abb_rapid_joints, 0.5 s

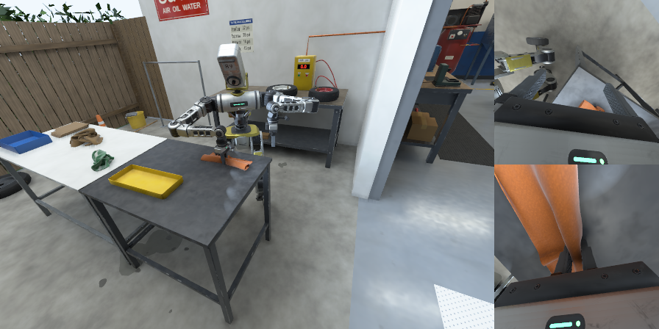R joints 74 41 -86 117 -104 89 18, 369 -127 15, 0 0 -100, 85 -53 0, 17. L joints 84 54 -76 126 92 -99 -28, 348 189 122, 0 0 -100, 99 -17 0, 110. Torso joints 344. Base. Camera 1498 -20 701, -84 2 -54, 7 99 -7
T_ROB_R: MoveAbsJ [73.7,40.8,-86.3,116.8,-104.3,89.3,17.9], vmax, fine, tool0;
T_ROB_R: g_MoveTo 17.0;
T_ROB_L: MoveAbsJ [83.9,54.1,-75.9,126.1,92.4,-99.4,-27.9], vmax, fine, tool0;
T_ROB_L: g_MoveTo 110.0;
Set_torso [344.0];
Set_base [0.0,0.0,0.0];

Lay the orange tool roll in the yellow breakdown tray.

T_ROB_R: MoveAbsJ [80.0,41.4,-80.8,118.8,-95.5,95.8,18.8], vmax, fine, tool0;
T_ROB_R: g_MoveTo 8.9;
Set_base [-0.1,0.0,0.0];
